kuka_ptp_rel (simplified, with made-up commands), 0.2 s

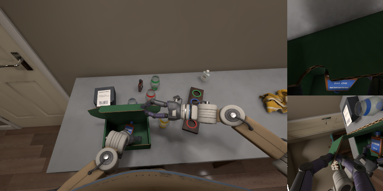R joints 14 32 -38 101 -38 5 -138, 361 -29 1107, 28 93 -23, -29 -14 -95, 0, tips 0 -11 146, 0 4 146. L joints 1 -2 -48 82 26 -60 -83, 333 53 878, 40 -12 -91, 27 96 -1, 84, tips 0 51 146, 0 -50 146. Torso joints 726. Base. Head -4 54. Camera 83 -7 1586, 59 -4 -81, -7 -100 0

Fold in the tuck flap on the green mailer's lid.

R: PTP_REL {A1 -1.82, A2 -0.22, A3 -1.95, A4 -2.89, A5 4.07, A6 3.58, A7 -11.33}
R: SET_index({index_x 0.0, index_y 1.1, index_z 0.4})
L: GRIP(69.3)
L: SET_thumb({thumb_x 0.0, thumb_y 3.0, thumb_z 0.9})
L: SET_index({index_x 0.0, index_y -4.0, index_z 0.7})
